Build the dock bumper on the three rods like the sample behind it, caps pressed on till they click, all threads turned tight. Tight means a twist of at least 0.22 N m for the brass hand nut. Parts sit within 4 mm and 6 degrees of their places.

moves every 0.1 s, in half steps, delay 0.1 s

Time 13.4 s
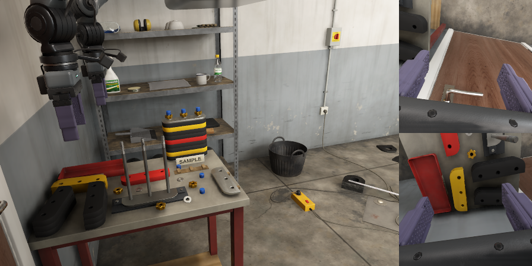C521 R417554485500600500525500403094e451443535 L434549395500600500525500403094e438425344

hold
B500500498
B499499493
B498498487
B498498480
B497497473
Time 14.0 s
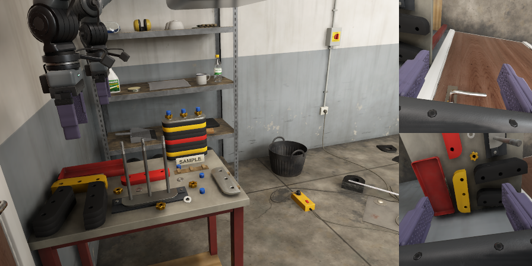C521 R421554489500600500521500402094e457443538 L434549399500600500522500402094e437425347

B496496467
B496496461
B495495455
B495494450
B494494444
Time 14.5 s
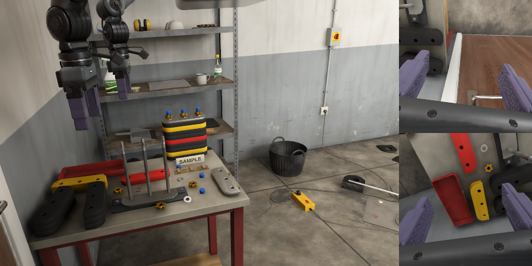C521 R438554506500600500506500400094e481443548 L436549415500600500506500400094e431425363

B493494439
B492493435
B492492432
B492492428
B492492425
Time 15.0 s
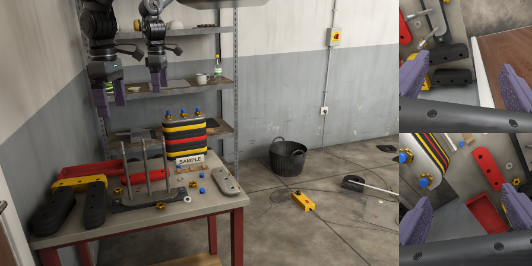C521 R470554527500600500480500402094e523443557 L445549438500600500480500402094e427425390

B491492422
B491491420
B491491419
B490491418
B490491417
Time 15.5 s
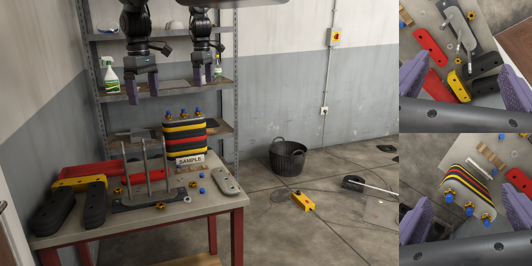C521 R514554539500600500451500413094e574443552 L464549463500600500451500413094e432425423

B490491417
B491491418
B491492420
B491492422
B491492423
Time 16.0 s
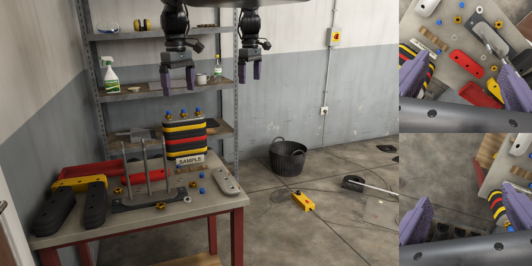C521 R562554538500600500426500432094e622443531 L490549481500600500426500432094e447425453

B492492426
B492492430
B492493434
B493493437
B494494442
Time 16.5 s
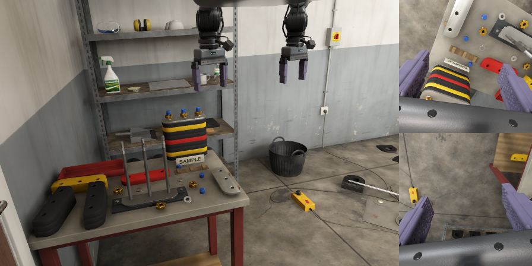C521 R600555525500600500411500454094e656443502 L515549489500600500411500454094e466425474

B494494447
B495495453
B495495459
B496496465
B497497470
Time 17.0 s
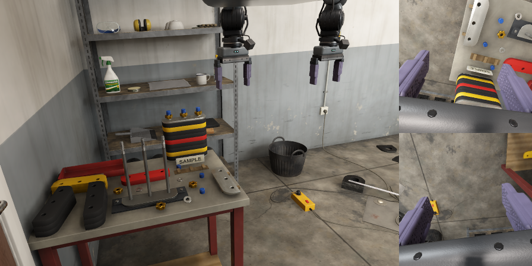C521 R622554511500600500404500471094e674443479 L533549491500600500404500471094e482425484

B498497477
B498498484
B499499490
hold
hold
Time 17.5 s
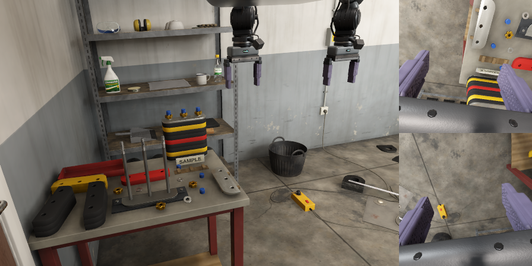C521 R629554506500600500403500476094e678443471 L538549491500600500403500476094e487425487

hold
hold
hold
R500504500 L500504500
R500518500e500518500 L500518500e500518500
R500534500e501536498 L500534500e500534500
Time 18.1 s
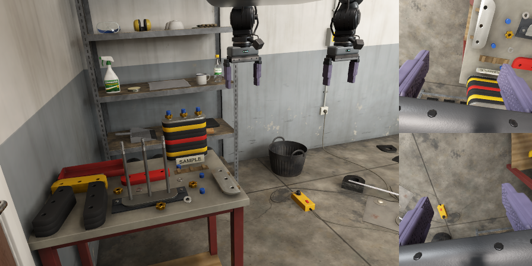C521 R629555506500600500403500476094e678444472 L538550491500600500403500476094e487427487

R500546497e498540503 L498546499e502544501
R500546500e495534509 L500546500e502544501
R500544503e496536505 L502544501e502544501
R500542500e500542500 L502540501e500540500
R500540500e501542498 L500540500e500540500
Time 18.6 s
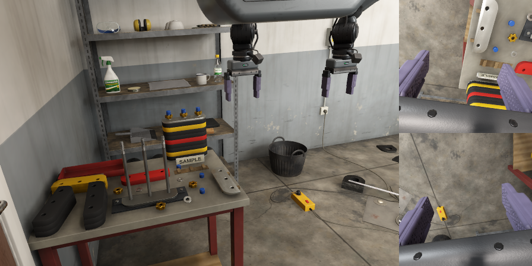C521 R629568506500600500403500476094e678455473 L538563491500600500403500476094e487439487

R500538500e500540500 L500538500e500540500
R500534500e502540497 L500534500e498536499
R500522500e506540489 L500522500e497526498
Re505522491
hold
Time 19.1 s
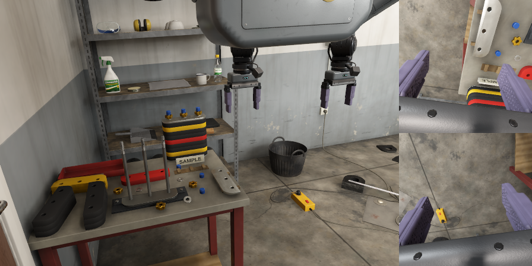C521 R629576506500600500403500476094e678465471 L538571491500600500403500476094e487447487

hold
hold
hold
L491502498500488500500
L482500497500474500500
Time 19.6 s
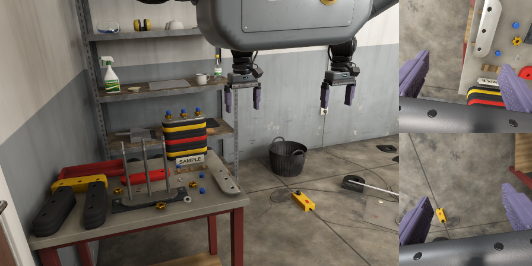C521 R629576506500600500403500476094e678465471 L538571491500600500403500475094e486447487

L468500493500456500500
L456500491500438500500
L443500489500422500500
L436500488500412500500
L434500487500408500500e426510491
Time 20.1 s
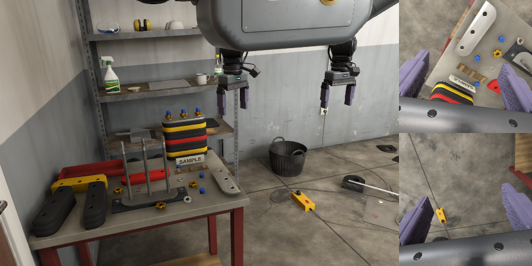C521 R629576506500600500403500476094e678465471 L526571489500600500432500427094e470450487

L434500487500406500500e427506486
L433500486500406500500
L433500486500406500500
L433500486499406502500
L433500486499406502500
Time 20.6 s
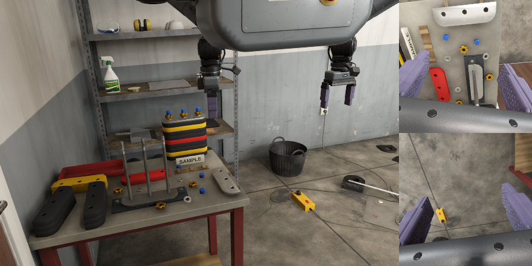C521 R629576506500600500403500476094e678465471 L508571485500600500516500401094e449453482

L434500487500406500500e415528462
L434500487500406500500e413530455
L431500487500406500500e424520451
L434500487500406500500e428526446
L434500487499408502500e427532441
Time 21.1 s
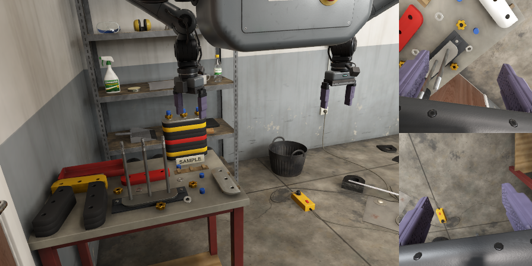C521 R629576506500600500403500476094e678465471 L489570482501600500588500452094e426460469

L433500486499406502500
L433498486500406500500
L433500486500408500500
L433500486499406502500e455508434
L434500487499406502500e459516432
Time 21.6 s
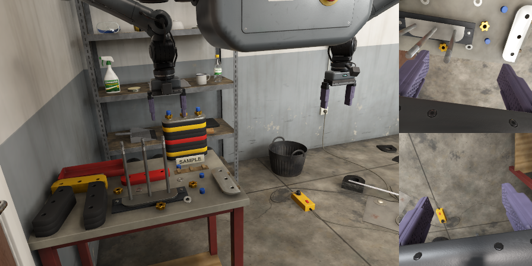C521 R629576506500600500403500476094e678465471 L470570478500600500592500539094e410465451

L435500490502406501500e459524425
L433500486502406501500
L433500486500408500500
L434500487500410500500
L443500489500418500500
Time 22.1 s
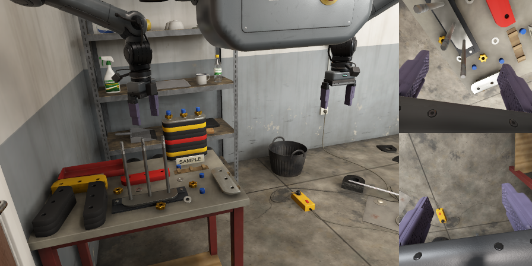C521 R629576506500600500403500476094e678465471 L451570474500600500526500597094e400470429

L452500490500430500500
L465500493499450502500
L478500496499468502500e498498486
L488500499500484500500e497494490
hold
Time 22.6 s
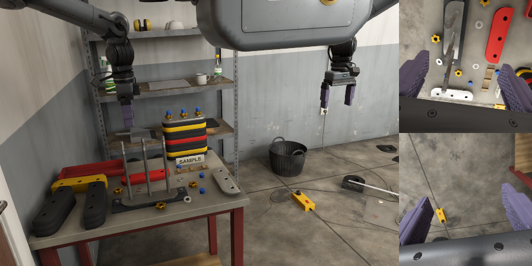C521 R629576506500600500403500476094e678465471 L441570472500600500475500597094e398470421

hold
hold
hold
R500502500
R498504499500496503500
R497508498501490506500
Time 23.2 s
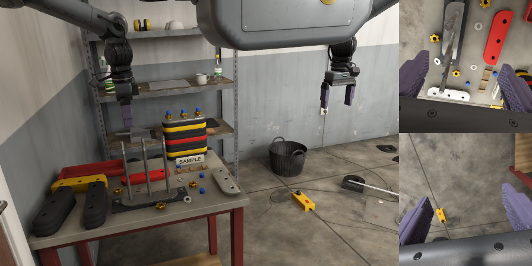C521 R629576506500600500403500476094e679465471 L441570472500600500475500597094e398470421

R495512496502486507500
R491516498503482510500e510522477
R487520497504476511500e510526477
R480524497506472515500e511536476
R468530495508468516500e512544469
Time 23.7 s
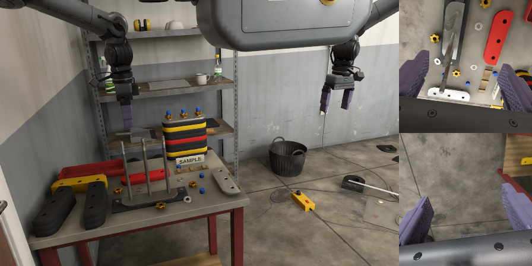C521 R626581505491600502409492459094e681472465 L441570472500600500475500597094e398470421

R458532495511462519500e506554469 L500500500
R445534495512458520500e502562474
R433532498516454522500e496564482
R419532500518450522500e493568487
R410530498521448522500e486572492
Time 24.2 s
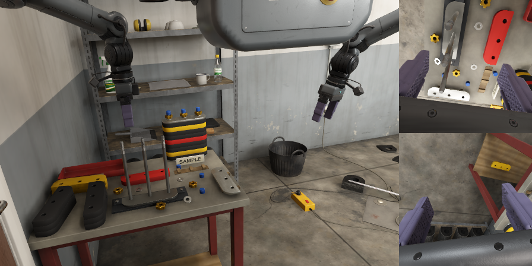C521 R611590505470595506435484426094e682490458 L441570472500600500475500597094e398470421

R399524500526448522500e481570498
R393520498528446522500e476568504
R390514498530446521500e471566511
R389506500531448519500e467560517
R393500498532452517500e466552521
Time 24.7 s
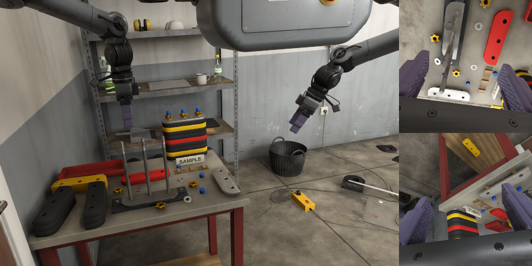C521 R582595505448585508483499402094e674509460 L441570472500600500475500597094e398470421

R400496496532456515500e464546523
R408494494529460512500e466540524
R420492496526464512500e467532523
R434492494523470510500e472526519
R449492494518476506500e479518517
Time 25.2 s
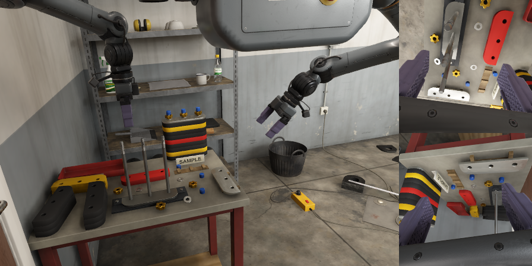C521 R556594504435576507520526406094e665519467 L441570472500600500475500597094e398470421

R464494495514482505500e485512513
R480496497508490503500
hold
R498500499
hold
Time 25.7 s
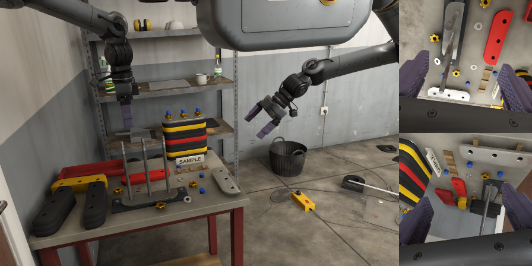C521 R549593503432573506530535411094e663521469 L441570472500600500475500597094e398470421

hold
hold
R497500500502498501500
R488498499506494502500
R474496495510488503500
R458492492516480505500e480510520
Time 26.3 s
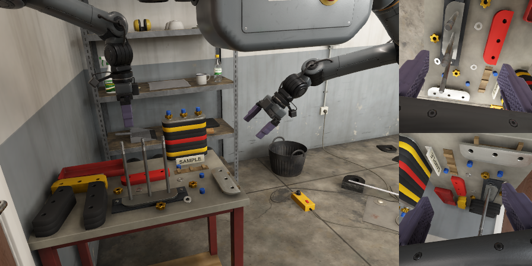C521 R548593502431572506532538413094e661523469 L441570472500600500475500597094e398470421

R442490490522474507500e471512528
R430486489528468509500e464516530
R418482482535460510500e456518534
R412476477540454511500e448518541
R405474472547450511500e443514547
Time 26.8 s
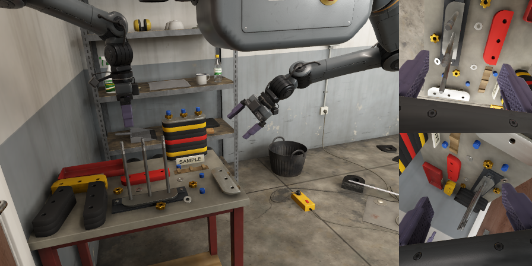C521 R529589499424565502552561440094e651527479 L441570472500600500475500597094e398470421

R403472465553448513500e438508551
R403472458556444513500e431502553
R409472454561440512500e426496556
R414474451564440512500e425488558
R422478450567440512500e423480557
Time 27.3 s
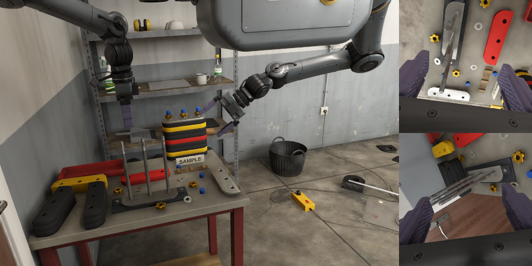C521 R502581488419558492557581512094e631527494 L441570472500600500475500597094e398470421

R432484450569438513500e423472554
R446492453568440510500e425466548
R458498457567442509500e428462543
R468502463564444509500e434458540
R476508472559448508500e439458533
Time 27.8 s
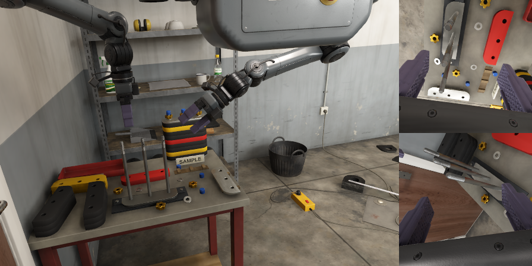C521 R486579475421559483521552583094e611517507 L441570472500600500475500597094e398470421

R484510478554454506500e445458528
R491510483548460504500e453460522
R495512491540466503500e459466517
R496510495532472502500e467472513
R500508497523480500500e478480508
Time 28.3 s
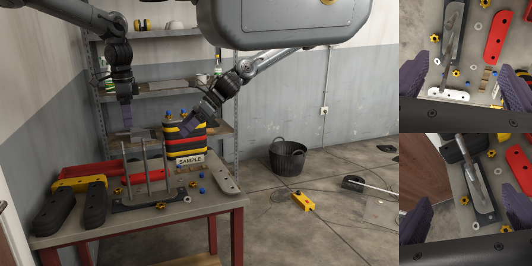C521 R483582471425564481483509598094e598507513 L441570472500600500475500597094e398470421

R501504498514488501500e488486506
hold
hold
hold
hold
R490508500500500500482 L488508493500494500482
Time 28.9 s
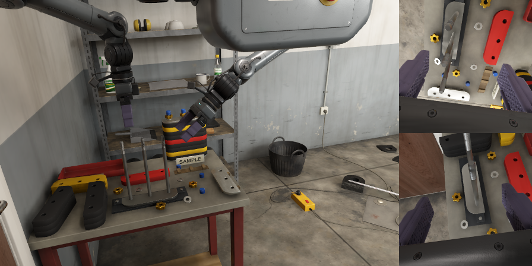C521 R483582470426565481475500597094e596505514 L441570472500600500475500597094e398470421

R478514498 L473516486500484500500
R471518495 L451526475500472500500
R470520497 L435538467500460500500
R471518498 L419548457500450500500
R476514499 L406554452500444500500
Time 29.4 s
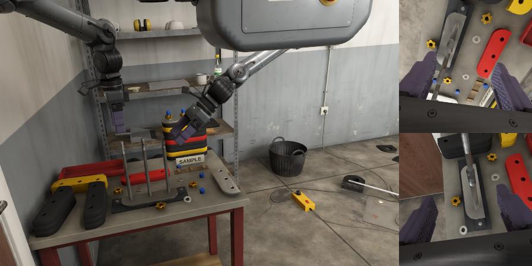C521 R476587470426565481475500597076e589509511 L428577466500600500451500587076e397474407

R487508500 L401560451500440500500
L403564452502440501500
R502500501 L407566453502442501500
L409570454500440500500
L410572456500440500500
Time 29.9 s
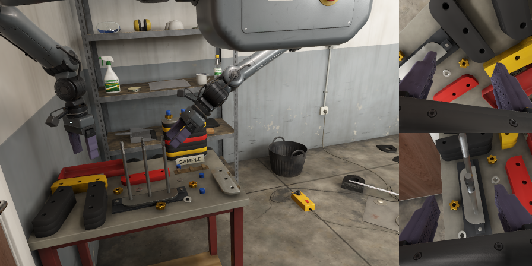C521 R474588470426565481475500597076e588510511 L402595453500600500412500547076e398478397

L412572457502442501500
L422566460500448503500
L436556468500456500500
L453538479500468500500
L469524484500480500500
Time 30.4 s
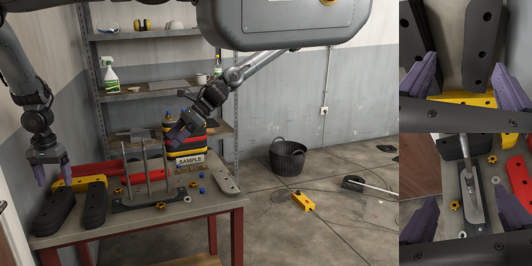C521 R474588470426565481475500597076e588510511 L380613443501600500400501499076e398482403

L486512492
L496504499500498503500
hold
L501500498500500500500
L501500498
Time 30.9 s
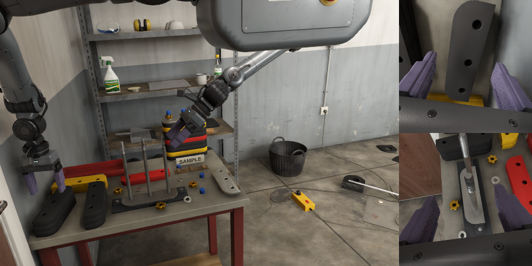C521 R474588470426565481475500597076e588510511 L377615442500600500400500493076e398483404

hold
L500502503
L499514507
L497528513
L498546522e507536541
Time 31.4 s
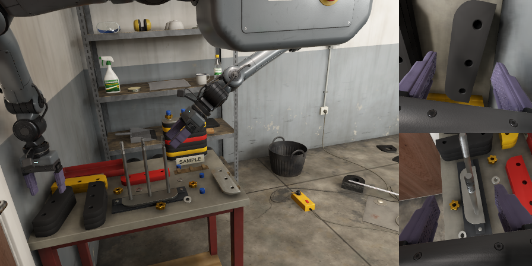C521 R474588470426565481475500597076e588510511 L377617442500600500400500493076e398485407

L499558524
L499556517
L499544512
L498530503
L499518502500500500460
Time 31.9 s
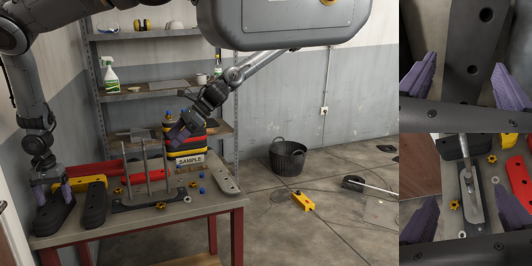C521 R474588470426565481475500597076e588510511 L377631447500600500400500493076e401496417

L499508502500500500460
L500502500500500500460
hold
L500500500500500500460
L500500500500500500490
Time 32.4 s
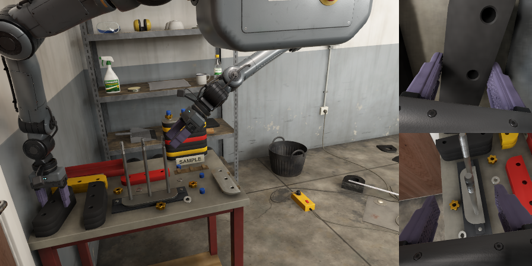C521 R474588470426565481475500597076e588510511 L377632447500600500400500493055e401497418

L500498500500500500490
L500492500500500500490
L502482501500500500490
L508464503
L518446506
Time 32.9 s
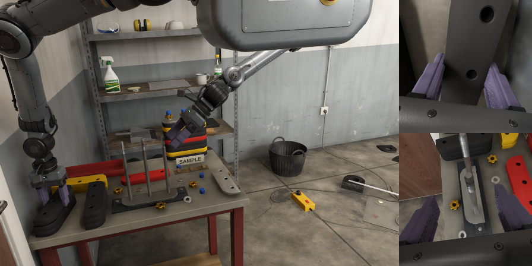C521 R474588470426565481475500597076e588510511 L378630447500600500400500493053e400494415

L534426509
L550412511
L560404514
L568400517500504500500
L571398520500514500500
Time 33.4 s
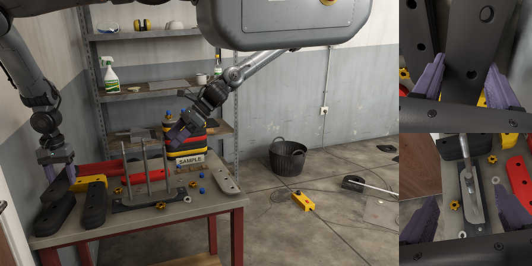C521 R474588470426565481475500597076e588510511 L390607450500600500400500493053e398480399

L572400518498526499500
L575408518498544499500
L581420520498558499500
L591438523500570497500
L602458526501580498500
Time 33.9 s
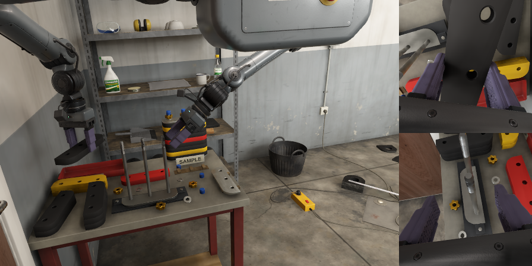C521 R474588470426565481475500597076e588510511 L411582455499600500405500532053e398476393

L613478527500582500500
L618492528500580500500e494504586
L610500527498574499500
L597504525500566500500
L578510517498552499500
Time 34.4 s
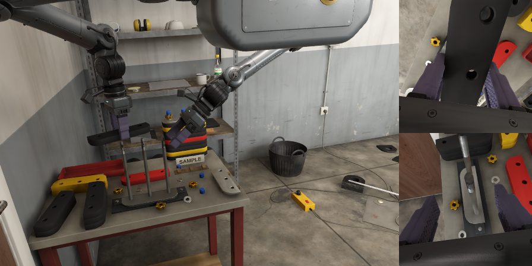C521 R474588470426565481475500597076e588510511 L442578462499600500453500588053e398478416

L554508512501536498500
L528508506501518498500
L509508502500506500500
hold
hold
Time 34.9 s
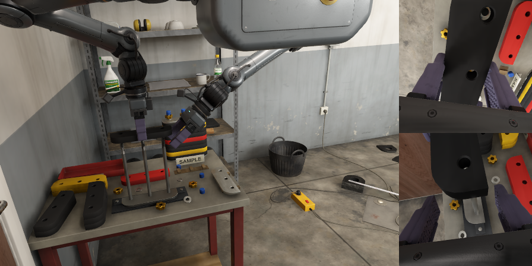C521 R474588470426565481475500597076e588510511 L452581464500600500475500597053e399480424

hold
L500500500
L499502502
L499506502
L500508500
L500510500
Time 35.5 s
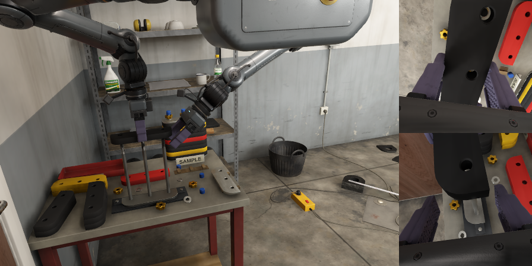C521 R474588470426565481475500597076e588510511 L452582464500600500475500597053e399481424

L498510499
L498508499
L500508500
L500508500
L500504500
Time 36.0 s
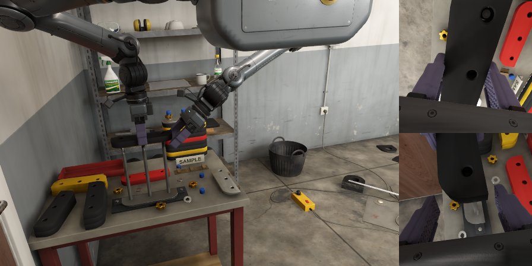C521 R474588470426565481475500597076e588510511 L452585464500600500475500597053e400482425

hold
hold
R494502498 L500506500
R487504497 L500516500
R479504494 L500526500
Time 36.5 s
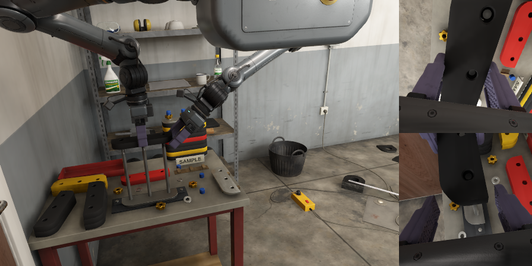C521 R473589469426565481475500597076e587510510 L452587464500600500475500597053e400483425

R472506494 L500532500
R469508491 L498526499
R469508491 L500518500
R476506494 L500508500
R485504496 L500502500
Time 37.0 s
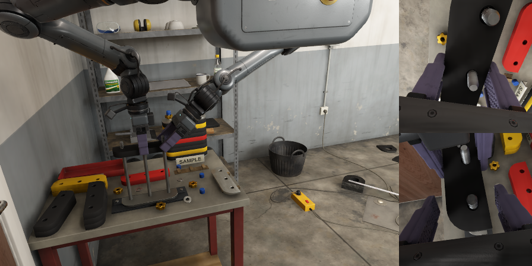C521 R465591467426565481475500597076e580512507 L452594464500600500475500597053e401486426

R494502498
hold
R500500500500500500460
R500500500500500500460
R500500500500500500460
hold
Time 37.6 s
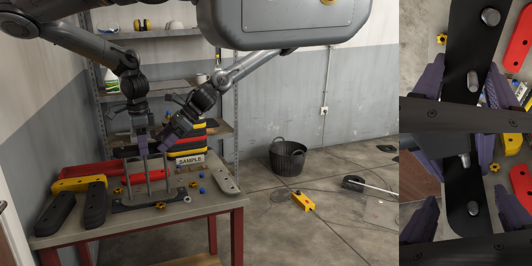C521 R464591467426565481475500597068e579513507 L452594464500600500475500597053e401486426

R500500500500500500460
R500500500500500500460
R501500498500500500490 L500500500500500500524
R501500498500500500490
R501500498500500500490 L500498500
hold
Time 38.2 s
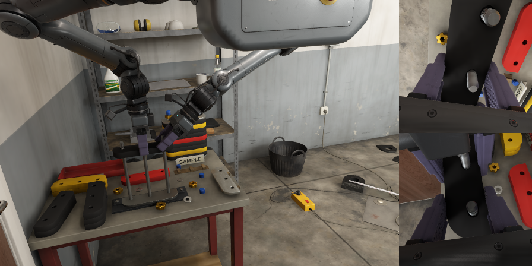C521 R464591467426565481475500597052e579513507 L452594464500600500475500597064e401486426

hold
hold
hold
hold
R500500500500500500500 L501486498e497488500
R498502499500500497500 L498468499500502500500
